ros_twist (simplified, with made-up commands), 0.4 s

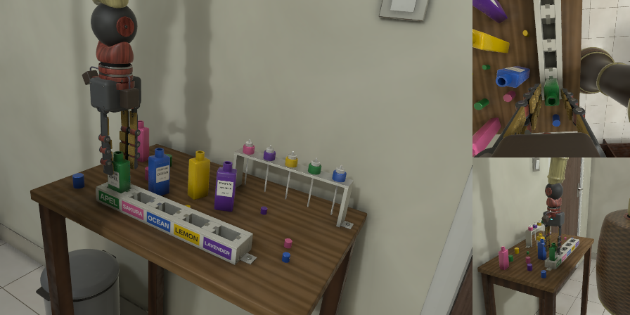R 455 31 98, 0 0 -100, -96 -27 0, 42. Base. Camera 109 -671 433, 65 66 -38, 73 -68 9

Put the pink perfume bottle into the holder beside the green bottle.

twist: {linear: {x: 0.008, y: 0.007, z: 0.127}, angular: {x: 0.00, y: 0.00, z: 0.00}}
gripper: {position: 0.046}
cmd_vel: {linear: {x: 0.000, y: 0.000}, angular: {z: 0.000}}
